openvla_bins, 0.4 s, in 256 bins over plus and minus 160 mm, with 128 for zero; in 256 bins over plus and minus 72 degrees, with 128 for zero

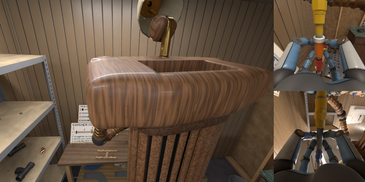R 139 136 1329, -93 10 -36, 30 -36 -88, 27, tips 0 -23 178, 24 3 178, 2 23 178, -22 -3 178. L 122 319 1402, 91 -11 39, 33 -38 -86, 45, tips 0 32 178, 33 0 178, 0 -33 178, -31 0 178. Base. Camera 1127, 5 -92 -39

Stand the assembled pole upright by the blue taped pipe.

128 131 130 128 128 128 16 128 128 128 128 128 128 128 128 128 128 128 128 128 131 130 128 128 128 40 128 128 128 128 128 128 128 128 128 128 128 128 128 128 128
